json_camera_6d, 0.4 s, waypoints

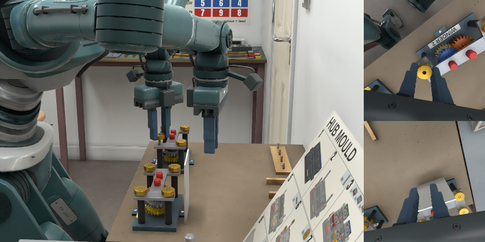R 57 46 1025, 1 96 28, -23 27 -93, 21. L -54 31 1268, 1 96 28, 80 -17 57, 23. Base. Camera 485, -1 -96 -28
{"right": {"position": [0.057, 0.046, 1.025], "rotation": [0.974, 0.056, -0.221, -0.228, 0.274, -0.934], "gripper": 0.021}, "left": {"position": [-0.054, 0.031, 1.268], "rotation": [-0.597, -0.221, 0.771, 0.802, -0.174, 0.571], "gripper": 0.023}, "base": [0.000, 0.000, 0.000]}

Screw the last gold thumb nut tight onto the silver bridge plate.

{"right": {"position": [0.057, 0.046, 1.025], "rotation": [0.974, 0.056, -0.221, -0.228, 0.274, -0.934], "gripper": 0.021}, "left": {"position": [-0.053, 0.040, 1.270], "rotation": [-0.596, -0.221, 0.772, 0.803, -0.174, 0.571], "gripper": 0.000}, "base": [0.000, 0.000, 0.000]}
